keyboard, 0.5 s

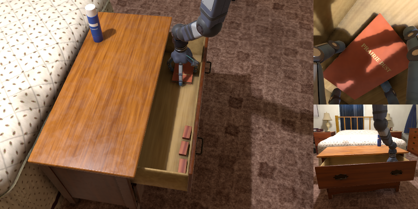R 76 1139 1082, 9 100 4, -98 8 17, 97, tips 0 -59 147, 91 0 145, 0 54 146, -91 0 145. Base. Camera 1158, -4 80 60, 100 5 0

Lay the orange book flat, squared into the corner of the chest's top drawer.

> a17 r5 s13 i2 l4 z8 thumb 0 -2 0 index 14 0 -8 middle 0 7 0 ring -14 0 -8
